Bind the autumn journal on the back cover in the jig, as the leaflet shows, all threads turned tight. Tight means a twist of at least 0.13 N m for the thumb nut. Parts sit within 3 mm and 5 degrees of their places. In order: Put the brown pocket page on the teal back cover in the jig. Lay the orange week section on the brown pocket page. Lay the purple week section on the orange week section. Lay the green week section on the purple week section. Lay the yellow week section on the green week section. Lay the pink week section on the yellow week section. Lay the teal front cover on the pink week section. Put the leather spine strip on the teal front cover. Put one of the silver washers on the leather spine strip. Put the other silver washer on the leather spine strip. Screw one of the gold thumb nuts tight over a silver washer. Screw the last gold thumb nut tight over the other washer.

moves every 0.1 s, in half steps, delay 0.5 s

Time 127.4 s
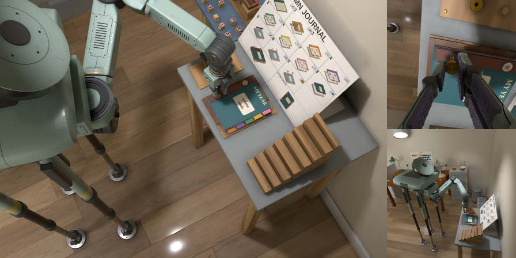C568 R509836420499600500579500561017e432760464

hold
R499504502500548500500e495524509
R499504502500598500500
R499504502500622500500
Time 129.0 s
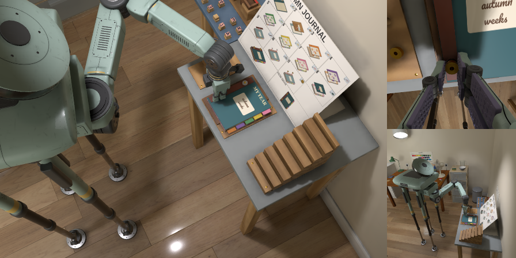C568 R509841420500600500511500401017e432777468

R502502501500624500500
R500502500500624500500
R501502498500626500500
R501502498500622500500e503524503
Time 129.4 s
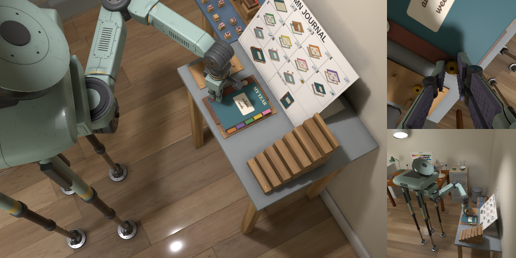C568 R509841420500600500431500428017e432781468

R500502500500626500500
R500502500500624500500
R500502500500624500500
R500502500500622500500
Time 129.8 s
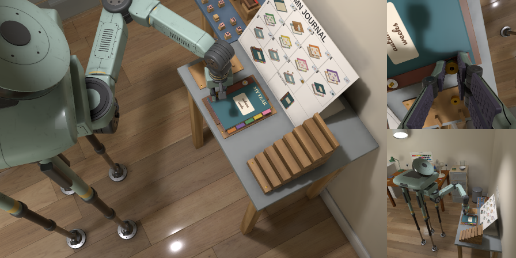C568 R509841420500600500400500508017e433784469

R498502499500624500500
R498502499501622498500
R498502499500614500500e498518501
R500502500500574500500
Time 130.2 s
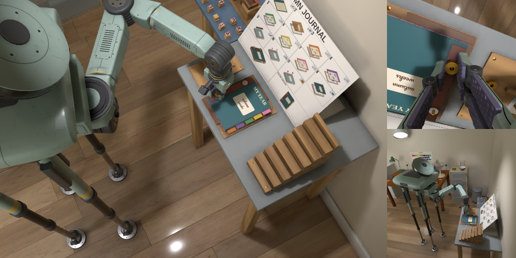C568 R509841420500600500443500582017e433787469

R500502500500530500500
hold
hold
R500502500500450500510
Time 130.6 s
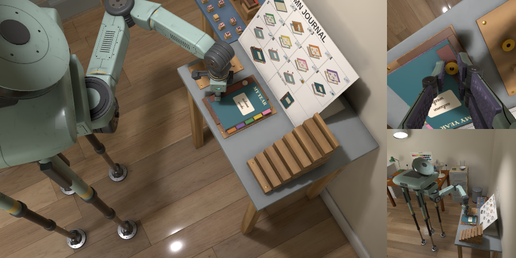C568 R509841420500600500526500597017e433790469

R500502500500400500500
R500502500500380500500
R499500502500376500500
R501500502498376499500
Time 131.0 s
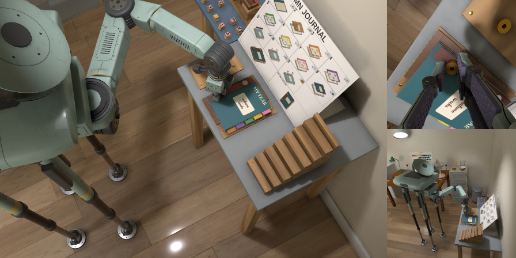C568 R509841420500600500539500592017e433790469

R501498502498376499500
R500500500499376502500
R500500500500376500500
R500500500500378500500e498490499
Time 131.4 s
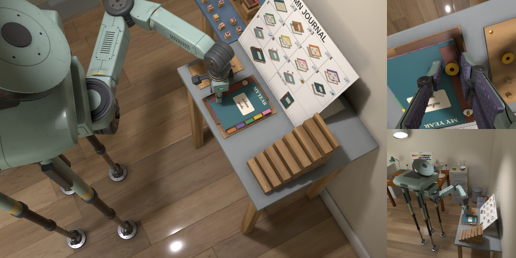C568 R509842420500600500462500592027e433787469

R499500502500376500500
R500500500500378500500
R500500500500374500500
R498500499500378500500
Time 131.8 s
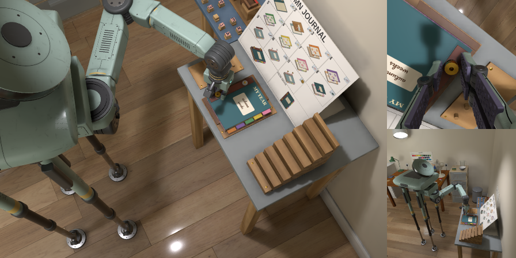C568 R509842420500600500404500528027e433783469

R499500502500378500500
R499498502500374500500
R500500500500376500500
R498500499500376500500
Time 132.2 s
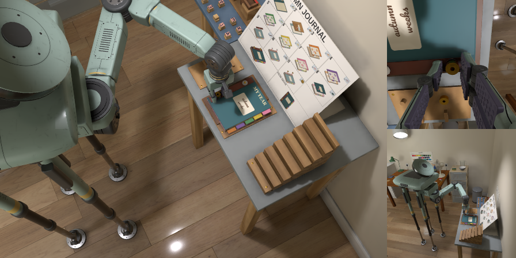C568 R509842420500600500419500442027e432780468

R498500499500374500500
R498500499500376500500e497478495
R500500500500376500500
R500500500500378500500
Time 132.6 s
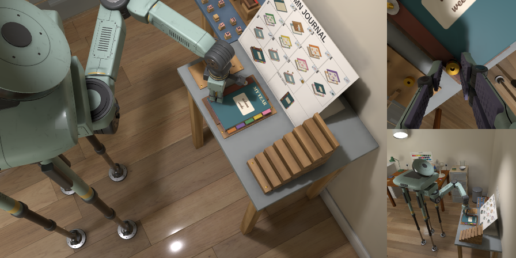C568 R509842420500600500493500400027e432774467

R500498500500376500500
R500500500500376500500e498476493
R500500500500394500473e499508502
R500500500500478500500
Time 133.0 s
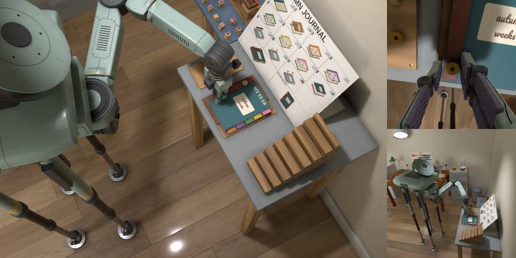C568 R508842420500600500574500433027e432769466

R500500500500568500500e501536511
R500500500500614500500
R500500500500622500500
R498500499500624500500
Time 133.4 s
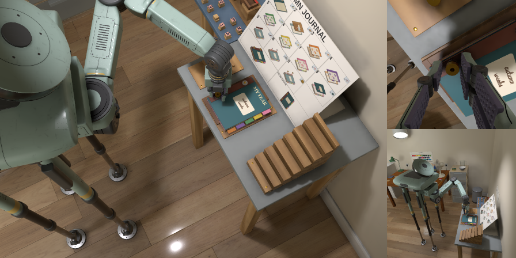C568 R508842420500600500599500513027e431765465

R498500499500622500500
R498500499500624500500
R498500501500626500500
R498500501500624500500
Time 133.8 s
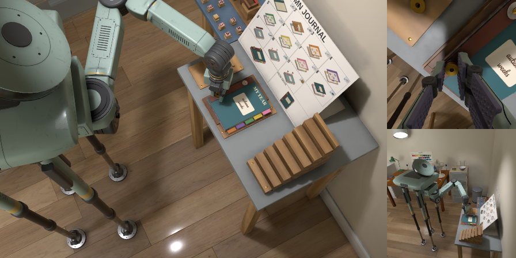C568 R509842420500600500586500450017e432772467

R498500501500624500500e501530504
R498500501500622500500
R498500501502626501500
R499500504502622501500
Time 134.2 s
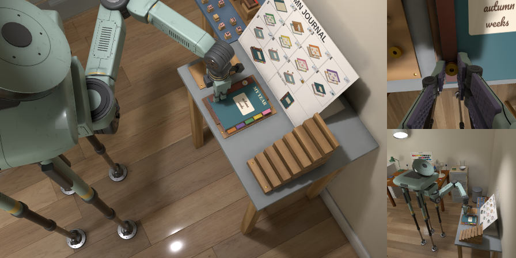C568 R509842420500600500515500401017e432777468

R499500504502624501500
R499500504502622501500
R499500504502626501500
R501500504502624501500e504520501
